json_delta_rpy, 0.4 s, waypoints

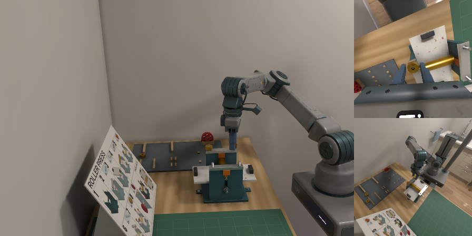R 432 -89 161, -1 0 -100, 38 93 0, 35. Base. Camera 790 1139 753, -11 -93 -35, -99 14 -4

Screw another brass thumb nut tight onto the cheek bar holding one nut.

{"arm": {"position": {"x": -0.3, "y": -0.2, "z": 0.5}, "rotation": {"roll": -0.1, "pitch": 0.0, "yaw": -0.2}, "grip": 0.14}, "base": {"forward": -0.3, "left": 0.0, "turn_left": 0.0}}
